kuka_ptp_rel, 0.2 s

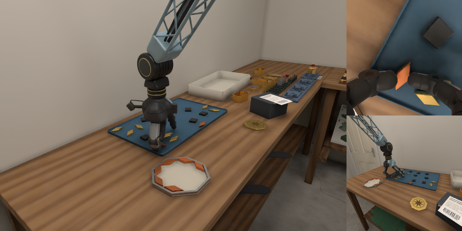R joints -25 62 -32 91 42 39 56, 785 28 15, 1 -4 -100, 12 -99 4, 13, tips 0 -22 158, 30 119 162, 0 15 160, -30 117 164. Torso joints 577. Camera 515 715 445, 28 -87 -41, -96 -30 -2

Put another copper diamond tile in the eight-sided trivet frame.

PTP_REL {A1 -0.95, A2 -2.16, A3 0.07, A4 1.86, A5 -1.20, A6 -0.15, A7 -1.69}
GRIP(0.0)
SET_index({index_x 0.0, index_y -2.4, index_z 1.6})
